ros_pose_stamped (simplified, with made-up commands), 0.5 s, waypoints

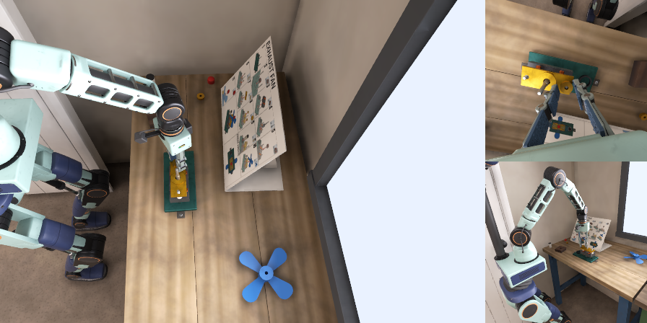R 505 -32 114, 0 0 -100, -47 88 0, 34. Base. Camera 568 -545 1058, 12 46 -88, 99 -11 8
pose: {position: {x: 0.5048, y: -0.0322, z: 0.1139}, orientation: {x: 0.245, y: -0.970, z: -0.001, w: 0.002}}
gripper: {position: 0.0337}
base: {forward: 0.0000, left: 0.0000, turn_left: 0.000}

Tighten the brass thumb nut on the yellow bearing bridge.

pose: {position: {x: 0.5035, y: -0.0320, z: 0.1134}, orientation: {x: 0.522, y: -0.853, z: 0.000, w: 0.001}}
gripper: {position: 0.0345}
base: {forward: -0.0001, left: -0.0002, turn_left: 0.000}
